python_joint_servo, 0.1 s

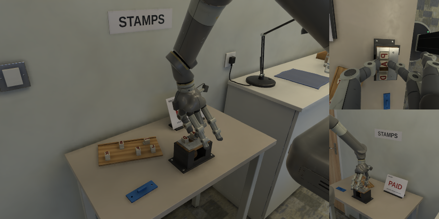R joints -49 47 -42 110 16 53 157, 520 85 123, -11 -18 -98, -99 0 11, 17, tips 0 -21 176, 30 100 175, 0 19 178, -30 94 177. Torso joints 840. Base. Camera 0 613 599, 71 -53 -47, -59 -81 2
arm.servo_j([-0.858, 0.819, -0.734, 1.926, 0.281, 0.921, 2.734])
arm.gripper.move(0.017)
arm.move_thumb(0.000, -0.021, 0.176)
arm.move_index(0.030, 0.100, 0.175)
arm.move_middle(0.000, 0.019, 0.178)
arm.move_ring(-0.030, 0.094, 0.177)
torso.move(0.840)
base.move(0.000, 0.000, 0.000)

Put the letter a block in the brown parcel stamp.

arm.servo_j([-0.855, 0.824, -0.730, 1.927, 0.288, 0.913, 2.734])
arm.gripper.move(0.002)
arm.move_thumb(0.000, -0.015, 0.174)
arm.move_index(0.030, 0.099, 0.175)
arm.move_middle(0.000, 0.009, 0.175)
